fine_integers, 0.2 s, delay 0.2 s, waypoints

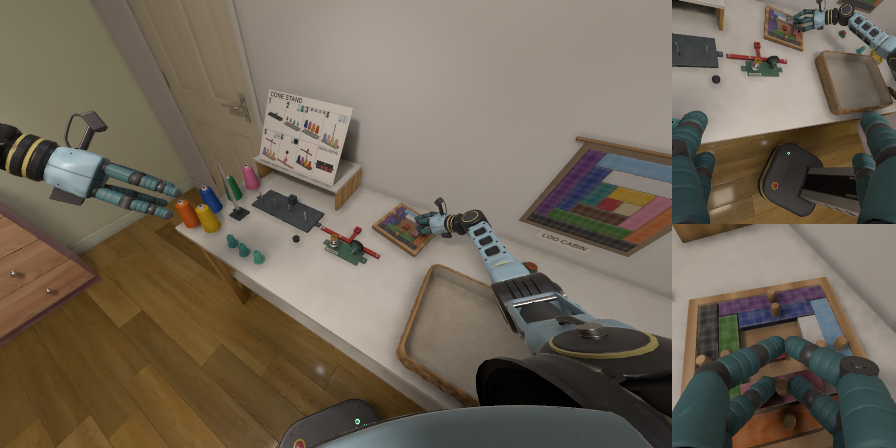R 601 -519 69, 74 18 -64, 24 -97 0, 0, tips 19 -6 131, 19 7 130, -19 11 131, -19 -14 131. L 523 175 435, 2 -74 -68, -82 -40 41, 112, tips 19 66 131, 19 -66 131, -19 -66 131, -19 66 131. Base. Camera 130 -25 698, 65 -21 -73, -31 -95 0
60063,-51853,6888,-27386,-3289,-12752,0,1858,-596,13051,1857,727,13047,-1857,1060,13062,-1857,-1385,13089,52274,17464,43473,21026,-10925,5064,11170,1860,6612,13103,1857,-6614,13101,-1857,-6614,13101,-1857,6615,13100,0,0,0

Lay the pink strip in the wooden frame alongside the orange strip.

60094,-51745,6106,-27439,-3266,-12733,0,1858,-405,12968,1857,348,12864,-1857,582,12868,-1857,-879,12900,52282,17475,43445,21015,-10927,5070,11170,1859,6612,13103,1857,-6616,13100,-1857,-6616,13100,-1857,6616,13100,65,3,1
